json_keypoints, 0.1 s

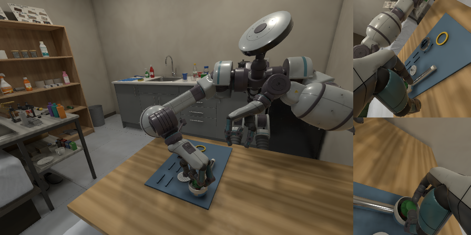R 741 -194 56, 1 4 -100, 39 92 4, 9, tips 24 36 133, 26 76 135, 9 55 81. L 568 -70 142, 47 1 -88, -8 100 -3, 25, tips 21 -27 153, 22 -89 155, 8 -54 93. Camera 1176 -66 485, -86 -37 -36, -37 93 -7
{"right": {"points": [739.3, -199.1, 175.9, 735.2, -207.3, 55.4, 746.3, -180.8, 56.7], "thumb": [24.2, 36.1, 133.2], "index": [26.4, 75.8, 135.2], "middle": [9.0, 54.6, 81.3]}, "left": {"points": [511.4, -71.7, 247.8, 565.8, -48.0, 141.1, 569.4, -92.5, 142.4], "thumb": [21.4, -26.7, 153.4], "index": [22.2, -89.2, 154.9], "middle": [8.4, -54.1, 93.0]}}

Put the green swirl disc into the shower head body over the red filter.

{"right": {"points": [740.4, -200.5, 166.7, 738.0, -204.6, 46.3, 745.7, -186.1, 47.2], "thumb": [24.2, 37.9, 132.0], "index": [26.5, 73.4, 133.9], "middle": [9.0, 54.1, 82.0]}, "left": {"points": [511.4, -71.8, 247.7, 565.8, -48.1, 141.0, 569.4, -92.7, 142.4], "thumb": [21.2, -26.5, 152.6], "index": [21.8, -89.1, 155.1], "middle": [8.3, -54.5, 92.8]}}
